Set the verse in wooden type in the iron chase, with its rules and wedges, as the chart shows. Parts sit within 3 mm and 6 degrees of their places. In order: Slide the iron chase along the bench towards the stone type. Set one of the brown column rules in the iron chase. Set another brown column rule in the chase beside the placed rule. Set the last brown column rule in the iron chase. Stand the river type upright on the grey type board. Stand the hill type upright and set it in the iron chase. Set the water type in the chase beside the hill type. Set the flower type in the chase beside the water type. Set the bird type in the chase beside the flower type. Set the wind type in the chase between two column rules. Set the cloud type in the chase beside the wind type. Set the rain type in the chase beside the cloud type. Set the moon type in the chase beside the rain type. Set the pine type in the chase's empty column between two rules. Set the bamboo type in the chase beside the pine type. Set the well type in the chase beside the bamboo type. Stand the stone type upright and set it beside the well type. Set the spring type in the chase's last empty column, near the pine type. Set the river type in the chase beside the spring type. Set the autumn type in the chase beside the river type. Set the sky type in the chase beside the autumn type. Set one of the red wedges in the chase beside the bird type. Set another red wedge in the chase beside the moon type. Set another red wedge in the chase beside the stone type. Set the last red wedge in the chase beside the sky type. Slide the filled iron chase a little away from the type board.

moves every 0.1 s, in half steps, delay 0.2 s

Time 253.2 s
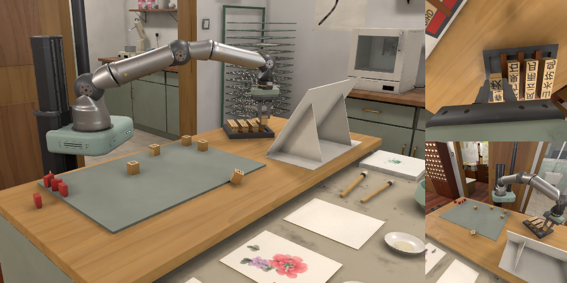C518 R560604647500600499401500486027e472533630

R500500498
hold
R500500500
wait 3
R502506500
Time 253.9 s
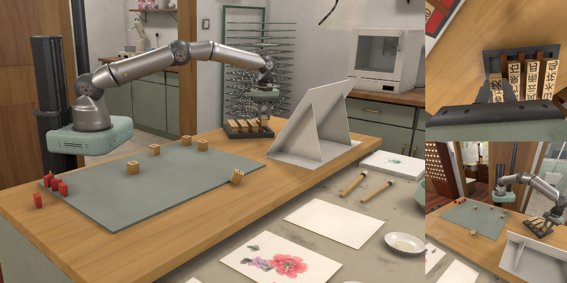C518 R560605647500600500401500486027e472534630

R502510502
R498510502
R496508502
R496508502
R498510504
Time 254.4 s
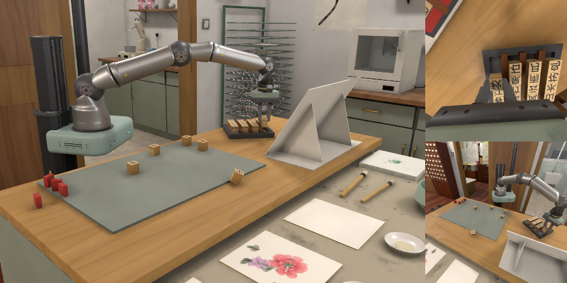C518 R560607647500600500401500486027e472534630

R500510504
R500512502
R500512500
R500510500
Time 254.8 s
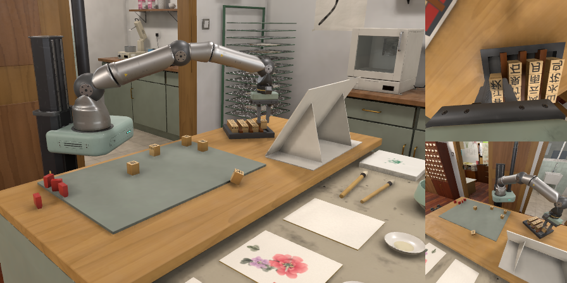C518 R560609648500600500401500486027e472534631

R502510502
hold
hold
hold
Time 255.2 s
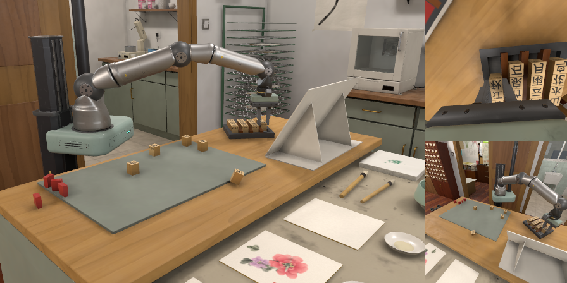C518 R560611648500600499401500486027e472535631

R500500500
R500500500500500500510
R500500500500500500508
hold
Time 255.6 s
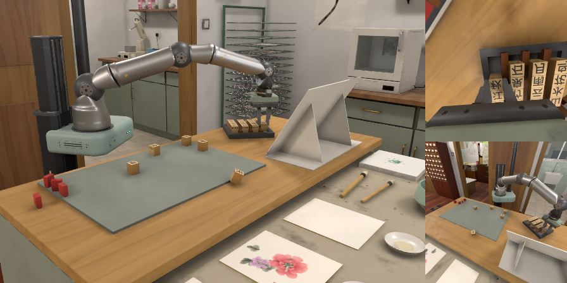C518 R560611648500600499401500486029e473535631

hold
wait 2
R500480500
R498460496500502500500
R494456481500508500500
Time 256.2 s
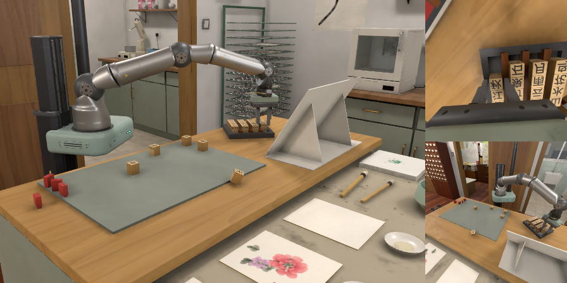C518 R560611648500600499401500486035e472535631

R489464461500514500500
R484478430500526500500
R478492406500536500500
R473500389500542498500
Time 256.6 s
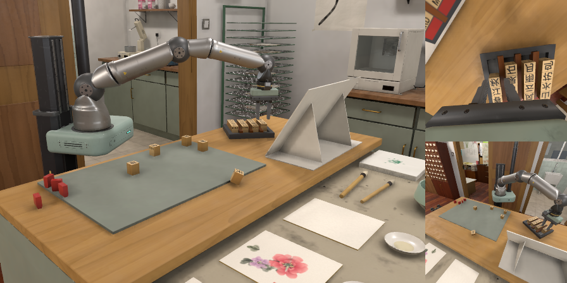C518 R559603644501600499400500492035e470529628

R472500383500544498500
R470500381500544500500
R472500381500544500500e479472460
R470498381498544498500
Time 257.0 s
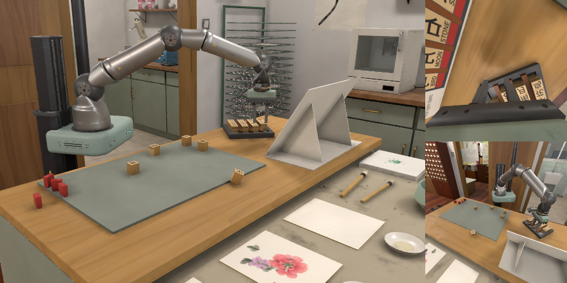C518 R553602620502600499403502523035e465518617

R470500381498544498500
R472500379498546500500
R472500381498546500500
R470500383498544500500
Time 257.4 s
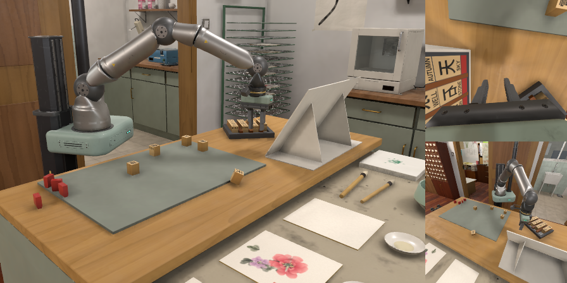C518 R546602594502600498416503554035e460513608

R470500381498544500500
R472500381498544500500
R470500381498544500500
R470500381498544498500
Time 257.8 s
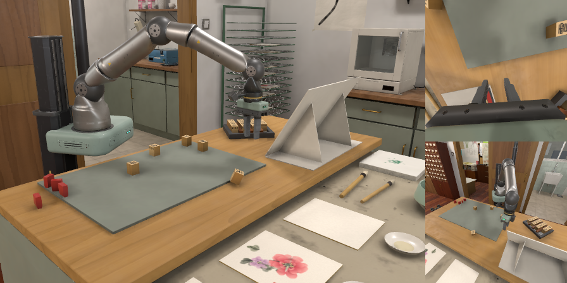C518 R539602567502600496440504580035e458512598

R472500381498544498500
R470500381498546500500
R470502383498544500500
R473502395498538500500
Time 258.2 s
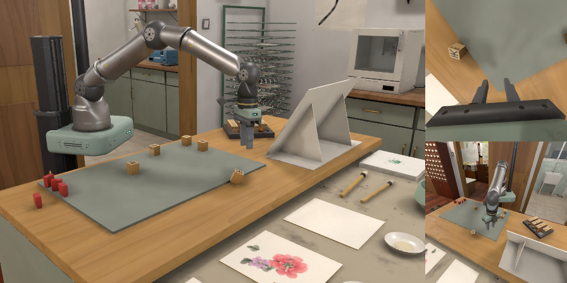C518 R532602540501600495471505596035e456517587

R479504414498532500500
R487512445498522500500
R492516471500512500500
R499512490500504500500
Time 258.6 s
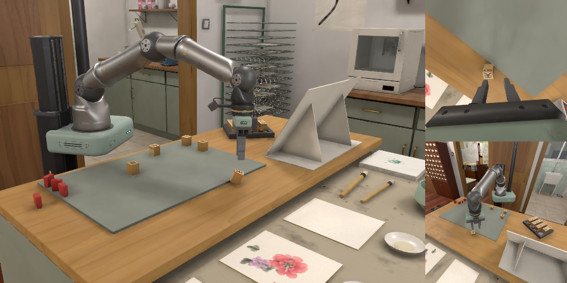C518 R525602518499600494501506600035e456526576

R500508496
hold
hold
hold
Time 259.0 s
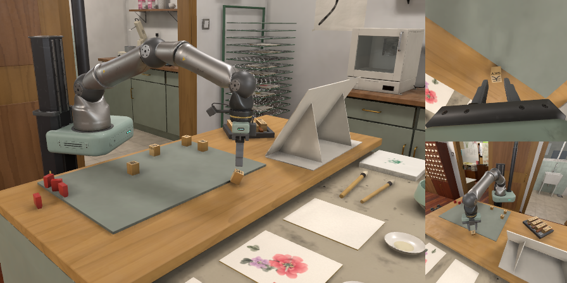C518 R524605514498600494506506600035e457529574

R500506500507498493507
R500514498511494487500
R498520496509496491500
R502526500
R502528502500500498500
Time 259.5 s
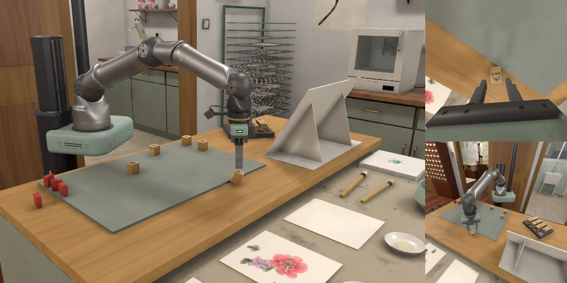C518 R524606513504600498504502600042e455528572

R502524502
R502514500
hold
hold
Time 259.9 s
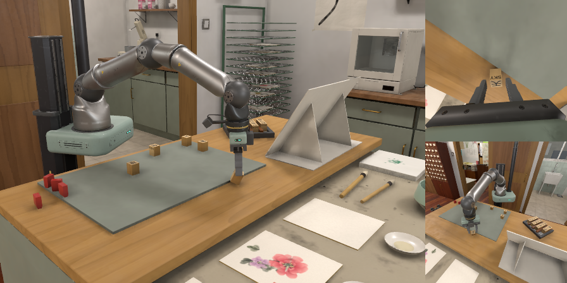C518 R525612513506600499504501600042e455530571

hold
R500500500500500500460
R500500500500500500460
R500500500500500500466
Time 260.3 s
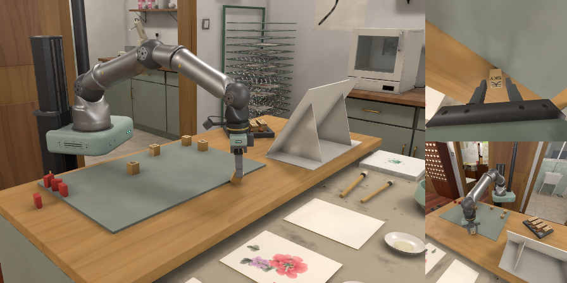C518 R525613513506600499504501600042e455530570

hold
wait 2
R500480500
R500458500
R500436500
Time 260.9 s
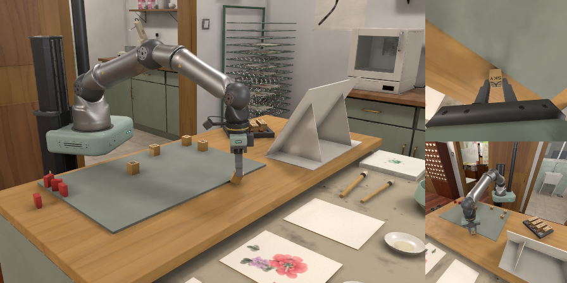C518 R525612513506600499504500600027e455530570

R500428504500498500500
R504438518500492500500
R513458537500484498500
R522482566501474494500
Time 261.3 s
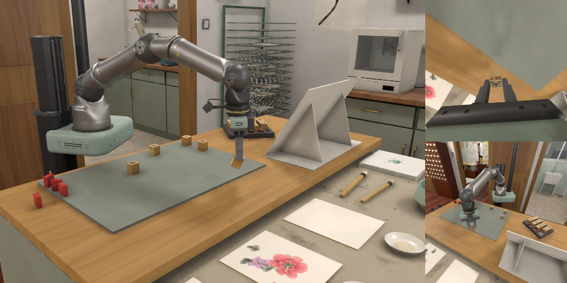C518 R525598514506600499503501600027e453526572

R526496591503464490500
R531500607503458490500e494454548
R534500613503456490500
R536498618505454490500
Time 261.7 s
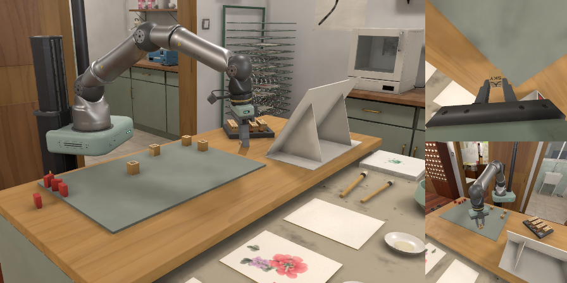C518 R530595530511599502480500598027e451517578

R532498615505454490500
R532500615505456490500
R534500617507454491500
R532500615509454493500
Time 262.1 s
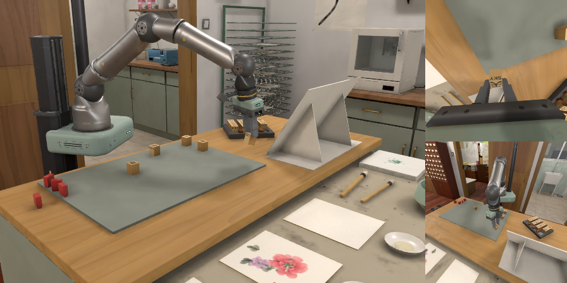C518 R538595556517598510447501585027e451510587

R530500617509454493500
R532498617509454493500
R532498617510456495500
R530500617510456495500
